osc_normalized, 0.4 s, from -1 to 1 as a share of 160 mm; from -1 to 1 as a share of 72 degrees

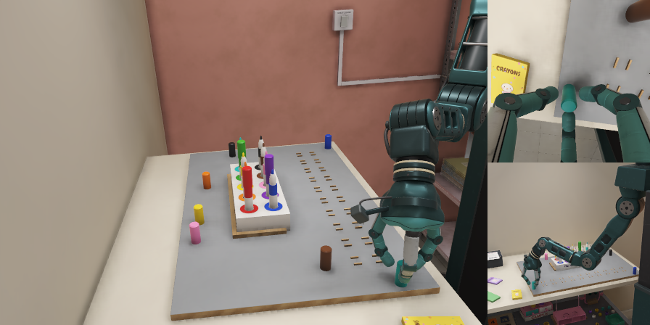R 522 243 55, 0 0 -100, -61 -79 0, 32, tips 0 -24 153, 21 12 152, -21 12 152. Camera 947 638 498, -32 -85 -41, -93 38 -6

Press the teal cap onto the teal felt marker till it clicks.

[0.001, 0.000, -0.001, 0.000, 0.000, 0.000, 0.75, 0.000, 0.042, 0.000, -0.031, -0.016, 0.000, 0.037, -0.021, 0.002]
